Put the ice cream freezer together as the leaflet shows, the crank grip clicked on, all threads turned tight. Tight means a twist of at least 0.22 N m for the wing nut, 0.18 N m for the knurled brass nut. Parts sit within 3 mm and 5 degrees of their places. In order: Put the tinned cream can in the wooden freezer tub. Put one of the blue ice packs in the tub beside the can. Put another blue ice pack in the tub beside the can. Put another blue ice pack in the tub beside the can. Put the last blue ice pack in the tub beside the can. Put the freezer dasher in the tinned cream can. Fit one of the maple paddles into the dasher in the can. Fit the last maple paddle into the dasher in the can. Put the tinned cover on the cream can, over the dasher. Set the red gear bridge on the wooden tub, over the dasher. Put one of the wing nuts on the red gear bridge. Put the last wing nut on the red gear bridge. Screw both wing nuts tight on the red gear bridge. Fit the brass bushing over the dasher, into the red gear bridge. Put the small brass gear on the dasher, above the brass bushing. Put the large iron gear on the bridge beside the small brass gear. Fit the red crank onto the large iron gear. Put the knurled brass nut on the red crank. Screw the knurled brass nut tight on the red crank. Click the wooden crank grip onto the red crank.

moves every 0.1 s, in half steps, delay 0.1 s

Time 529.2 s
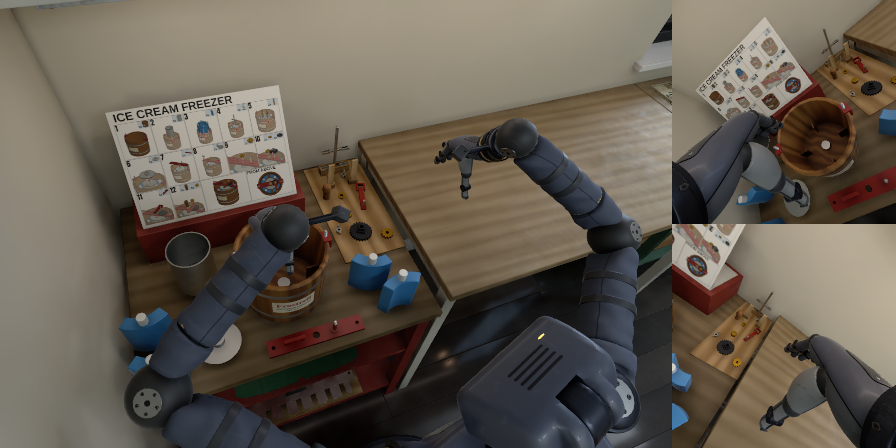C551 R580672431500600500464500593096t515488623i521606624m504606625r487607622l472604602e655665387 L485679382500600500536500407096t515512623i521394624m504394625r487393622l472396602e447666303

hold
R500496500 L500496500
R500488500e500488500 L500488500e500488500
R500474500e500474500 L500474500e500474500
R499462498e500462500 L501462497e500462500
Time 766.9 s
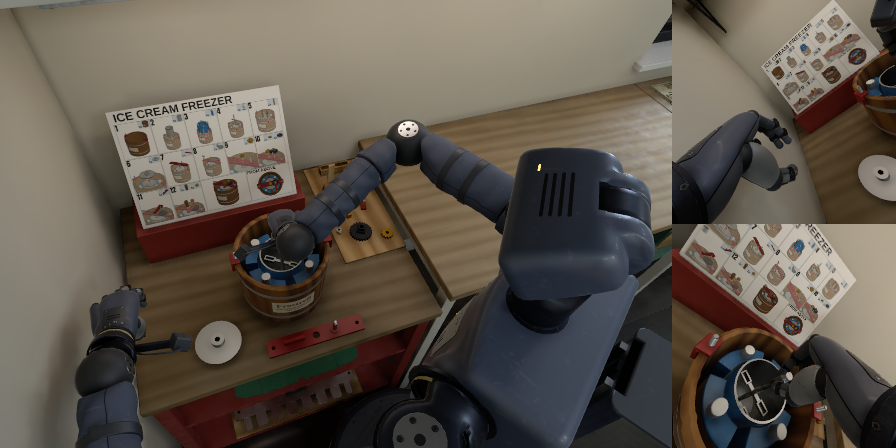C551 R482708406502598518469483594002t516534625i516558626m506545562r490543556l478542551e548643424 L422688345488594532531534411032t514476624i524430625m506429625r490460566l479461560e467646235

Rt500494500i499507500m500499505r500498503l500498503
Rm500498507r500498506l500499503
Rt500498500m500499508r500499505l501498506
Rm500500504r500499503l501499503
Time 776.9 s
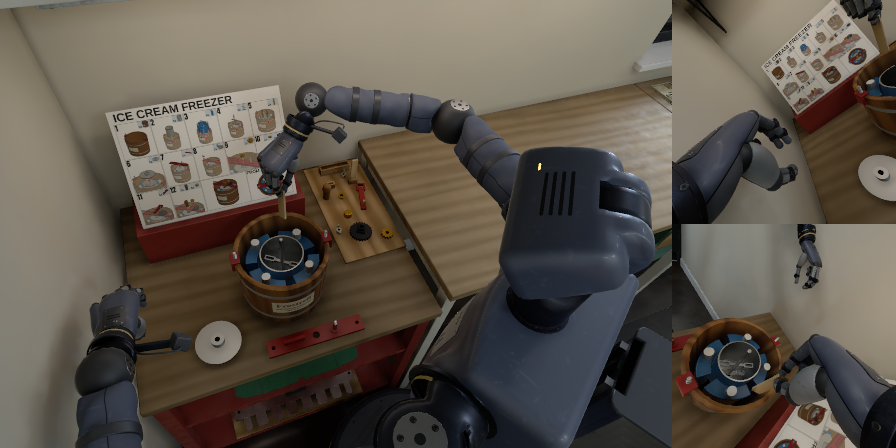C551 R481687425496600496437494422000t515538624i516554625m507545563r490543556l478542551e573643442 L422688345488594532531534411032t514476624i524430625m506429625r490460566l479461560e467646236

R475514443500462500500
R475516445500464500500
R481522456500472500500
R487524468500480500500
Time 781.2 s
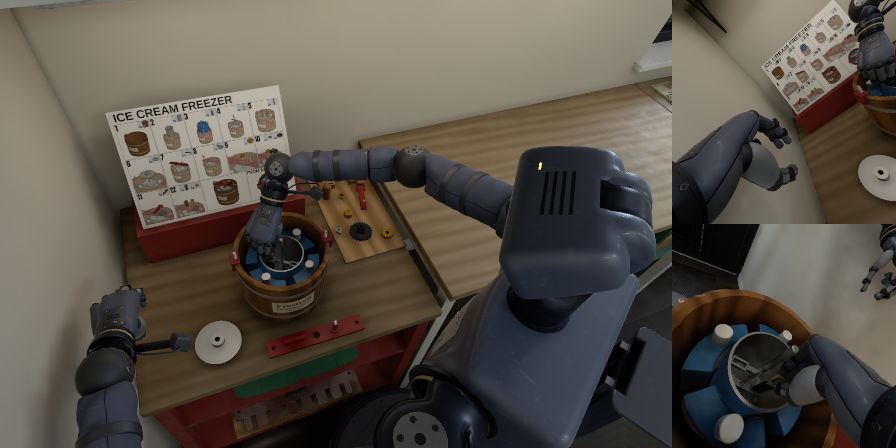C551 R474725408497600495470494405001t515535624i516557625m507545563r490543556l478542551e555663428 L422688345488594532531534411032t514476624i524430625m506429625r490460566l479461560e467646236

Ri499504500m500500503r500499502l500500502
Rm500499506r500498506l501498505
Rt500499500m500499504r500498504l501497505
Ri500501500m499499506r500497504l501498505
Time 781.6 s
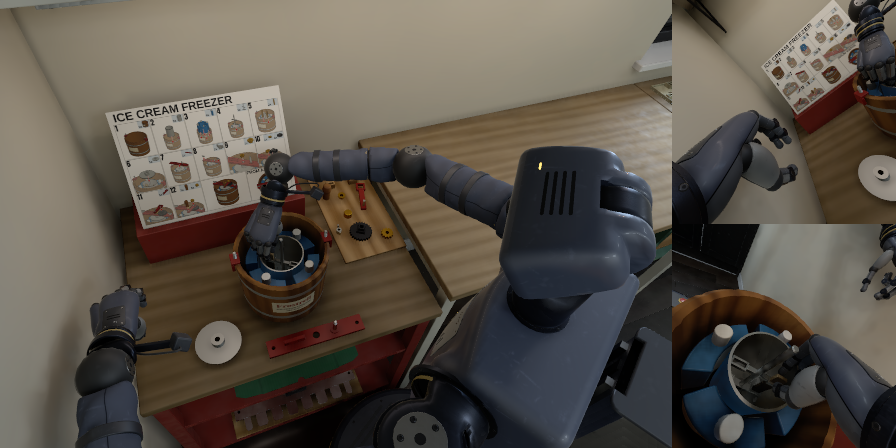C551 R474725408497600495470494405005t515533624i515561625m507545566r490542558l478541553e556663428 L422688345488594532531534411032t514476624i524430625m506429625r490460566l479461560e467646236

Rm499499505r500498503l500500503
Rm500500505r500499503l500500502
Rl500500502
Rm500500502r500500502
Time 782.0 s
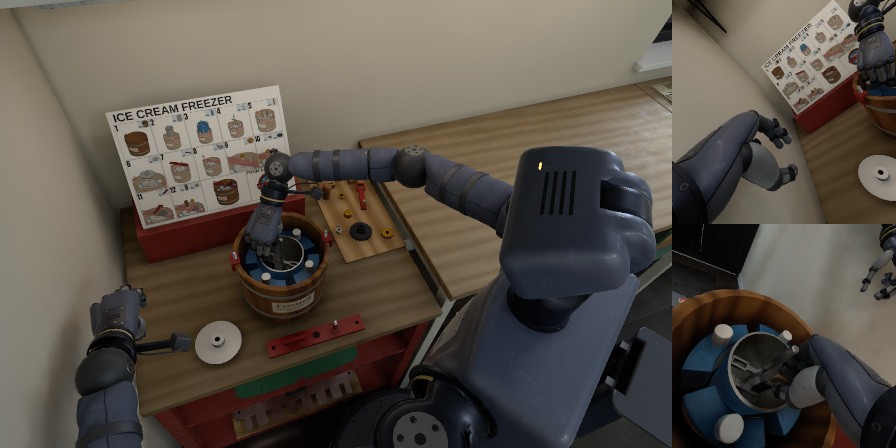C551 R474725408497600495470494405005t515532624i516562625m506543572r490539563l478540558e556663428 L422688345488594532531534411032t514476624i524430625m506429625r490460566l479461560e467646236

R500486500
R500462500r500501501
R502440499r500501501
R502430499
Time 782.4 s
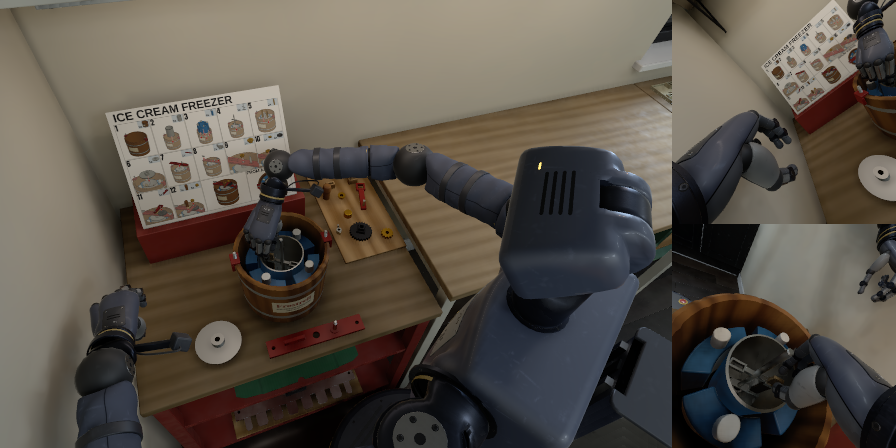C551 R474722408497600495470494405005t515532624i516562625m506543574r490539565l478539559e556661429 L422688345488594532531534411032t514476624i524430625m506429625r490460566l479461560e467646236

R503428503t500499500i500501500e507462515
R505432509500504500500e510462518
R514450523497512499500e527472525
R525474542497526499500
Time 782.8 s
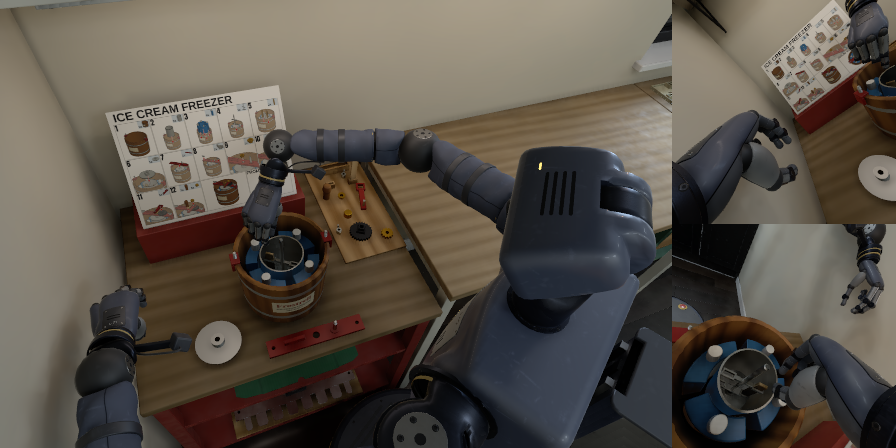C551 R475705409497600495468494406006t515531624i516562625m506543574r490540566l478539559e560652434 L422688345488594532531534411032t514476624i524430625m506429625r490460566l479461560e467646236

R531492553500532500500
R532498550500530500500
R528500545500530500500
R525500542500534500500
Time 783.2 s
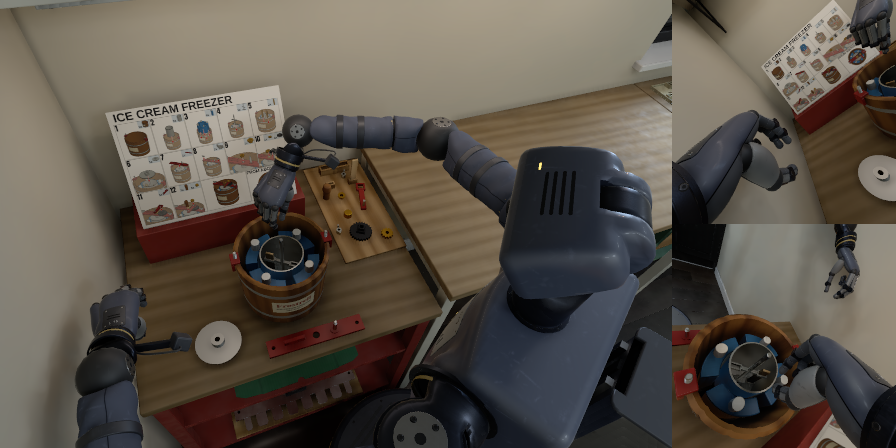C551 R481703419496600495450494414007t515531624i516562625m506543574r490540566l478539559e569652440 L422688345488594532531534411032t514476624i524430625m506429625r490460566l479461560e467646236

R525500544500536500500
R529500547500538500500e556490523
R530500551500538500500e558484521
R531498553500538500500e554486518
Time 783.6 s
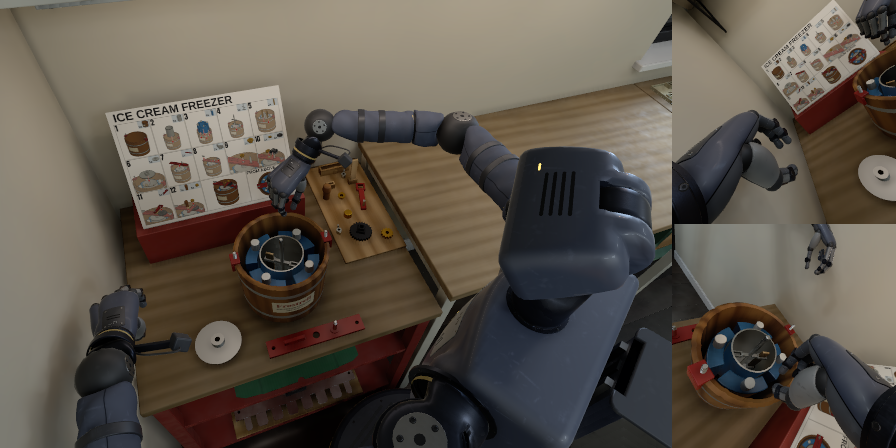C551 R486703429496600496429494430007t515531624i516562625m506543574r490540566l478539559e582651445 L422688345488594532531534411032t514476624i524430625m506429625r490460566l479461560e467646236

R531500555500538500500e558490514
R531498555500538500500e553488512
R533500554500538500500e552486510
R532500552500538500500
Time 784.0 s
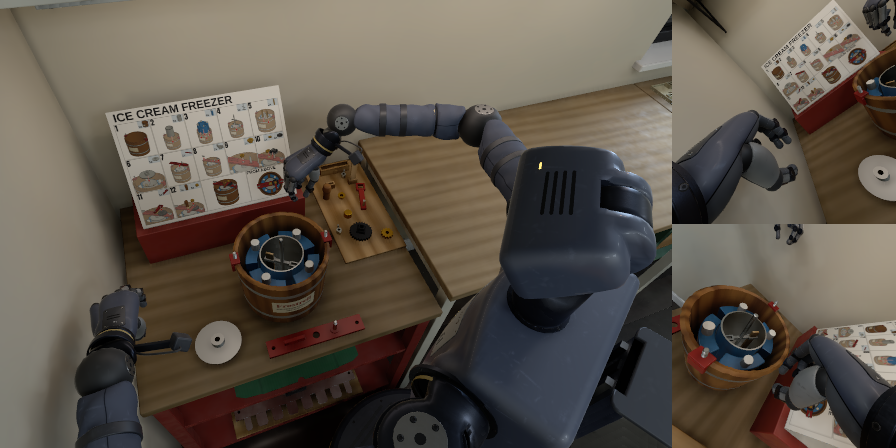C551 R493703440495600498412494453007t515531624i516562625m506543574r490540566l478539559e593648448 L422688345488594532531534411032t514476624i524430625m506429625r490460566l479461560e467646236

R531502553500538500500
R531504553500538500500
R531506555500538500500
R531508553500538500500
